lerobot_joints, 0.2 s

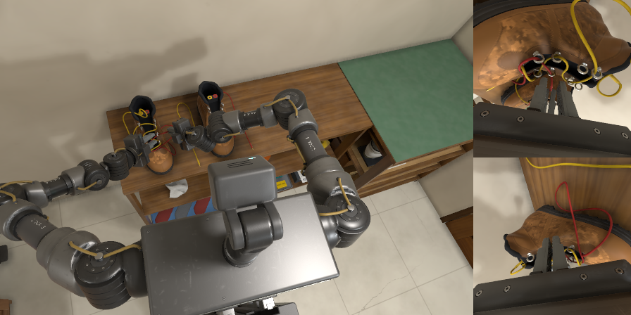R joints 78 7 -112 91 -20 -43 38, 593 85 133, 61 47 -64, -65 -16 -74, 4. L joints 63 49 -103 110 5 -27 11, 570 161 136, 66 -55 -51, 65 9 75, 18. Torso joints 840. Base. Camera -26 91 1196, 39 -19 -90, -24 -97 10
{"right_j1.pos": 77.9, "right_j2.pos": 7.4, "right_j3.pos": -112.2, "right_j4.pos": 91.4, "right_j5.pos": -19.9, "right_j6.pos": -43.0, "right_j7.pos": 38.1, "right_grip.pos": 4, "left_j1.pos": 62.7, "left_j2.pos": 49.2, "left_j3.pos": -103.0, "left_j4.pos": 110.2, "left_j5.pos": 4.9, "left_j6.pos": -26.7, "left_j7.pos": 11.1, "left_grip.pos": 17, "t1.pos": 840.0, "forward.pos": 0.0, "left.pos": 0.0, "turn_left.pos": 0.0}

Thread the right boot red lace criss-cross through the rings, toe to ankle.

{"right_j1.pos": 77.9, "right_j2.pos": 7.5, "right_j3.pos": -109.2, "right_j4.pos": 91.8, "right_j5.pos": -24.2, "right_j6.pos": -41.2, "right_j7.pos": 42.0, "right_grip.pos": 0, "left_j1.pos": 66.8, "left_j2.pos": 48.2, "left_j3.pos": -103.1, "left_j4.pos": 113.2, "left_j5.pos": -2.8, "left_j6.pos": -32.9, "left_j7.pos": 18.9, "left_grip.pos": 17, "t1.pos": 839.4, "forward.pos": 0.0, "left.pos": 0.0, "turn_left.pos": 0.0}
